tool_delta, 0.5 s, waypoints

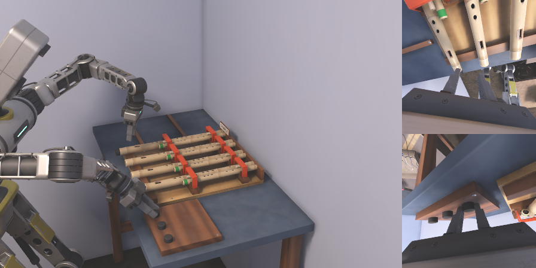R -159 948 1290, 71 71 -4, 6 0 100, 26. L -275 841 1640, -17 98 3, -14 0 -99, 40. Base. Camera 988, 0 45 89, 100 0 0

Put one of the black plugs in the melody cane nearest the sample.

R493500493500500500487 L500500500 B500500500
